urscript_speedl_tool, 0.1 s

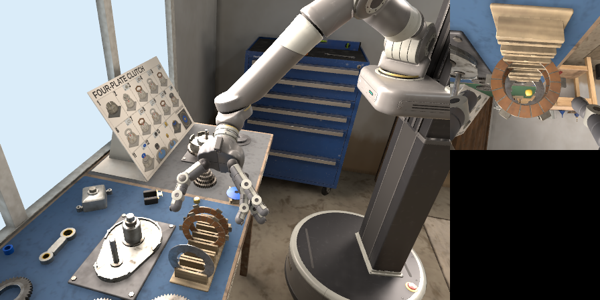R -20 474 544, -19 57 -80, 97 0 -24, 127, tips 0 -76 176, 30 119 162, 0 74 178, -30 124 158. Camera 570, 2 51 86, 100 -4 0

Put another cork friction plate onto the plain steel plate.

speedl(in_tool([0.067, 0.000, 0.054, 0.00, 0.00, 0.00]), a=5)
rq_move(43)
set_thumb([0.000, 0.000, 0.000])
set_index([0.000, 0.000, 0.000])
set_middle([0.000, 0.000, 0.000])
set_ring([0.000, 0.000, 0.000])
